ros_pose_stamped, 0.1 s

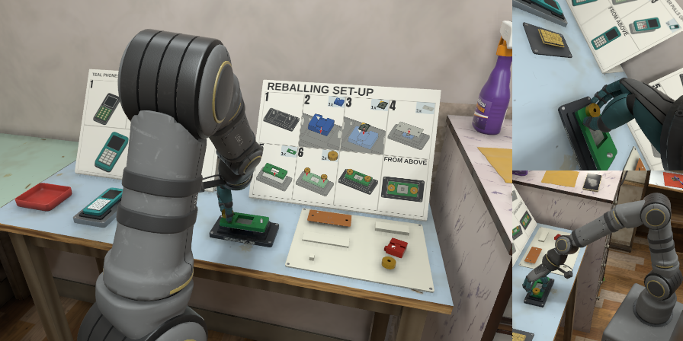R 450 181 43, -1 -1 -100, 71 70 -1, 27, tips 13 20 104, 20 59 106, 6 59 105. Base. Camera -111 -244 504, 75 47 -46, 53 -85 -1
pose: {position: {x: 0.4496, y: 0.1814, z: 0.0430}, orientation: {x: -0.385, y: -0.923, z: 0.004, w: 0.002}}
gripper: {position: 0.0266}
thumb: {thumb_x: 0.0128, thumb_y: 0.0196, thumb_z: 0.1044}
index: {index_x: 0.0201, index_y: 0.0591, index_z: 0.1056}
middle: {middle_x: 0.0056, middle_y: 0.0586, middle_z: 0.1050}
base: {forward: 0.0000, left: 0.0000, turn_left: 0.000}

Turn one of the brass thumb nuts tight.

pose: {position: {x: 0.4507, y: 0.1823, z: 0.0447}, orientation: {x: -0.112, y: -0.994, z: 0.000, w: -0.001}}
gripper: {position: 0.0260}
thumb: {thumb_x: 0.0127, thumb_y: 0.0200, thumb_z: 0.1043}
index: {index_x: 0.0201, index_y: 0.0591, index_z: 0.1055}
middle: {middle_x: 0.0056, middle_y: 0.0590, middle_z: 0.1047}
base: {forward: 0.0000, left: 0.0001, turn_left: 0.000}
